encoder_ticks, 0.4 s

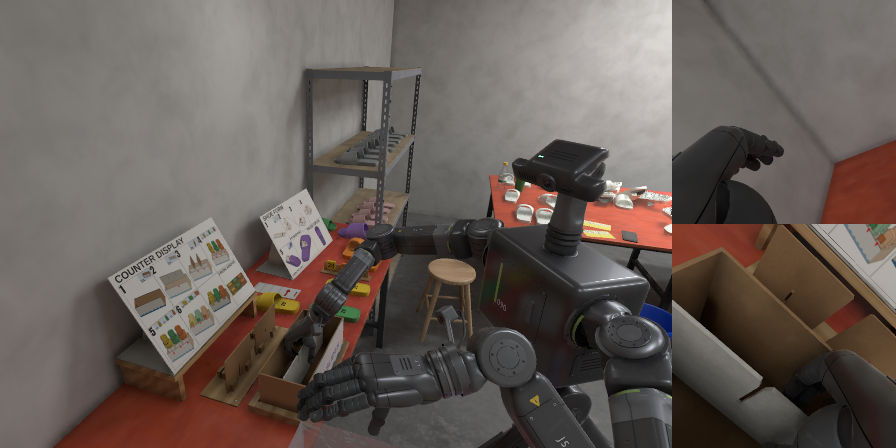R joints 68 46 -84 94 43 -72 79, 532 -247 63, -11 6 -99, 91 -39 -12, 23, tips 15 24 125, 22 62 124, 5 62 123, -10 41 65, -22 39 60. L joints 61 53 -29 122 41 -76 40, 531 255 426, 57 -6 -82, -82 9 -57, 96, tips 15 12 123, 21 -106 124, 4 -106 125, -13 -107 122, -28 -104 102. Torso joints 319. Base. Camera 619 619 867, -19 -90 -40, -98 20 2
2820,2568,1096,3118,2541,1225,2952,23,15,24,125,22,62,124,5,62,123,-10,41,65,-22,39,60,2744,2657,1722,3432,2515,1180,2498,96,15,12,123,21,-106,124,4,-106,125,-13,-107,122,-28,-104,102,319,0,0,2048

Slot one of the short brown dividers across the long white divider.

2822,2569,1097,3120,2542,1223,2951,26,15,25,124,23,67,125,6,67,125,-10,40,66,-21,39,60,2744,2657,1722,3432,2515,1180,2498,96,15,12,123,21,-106,124,4,-106,125,-13,-107,122,-28,-104,102,319,0,0,2048
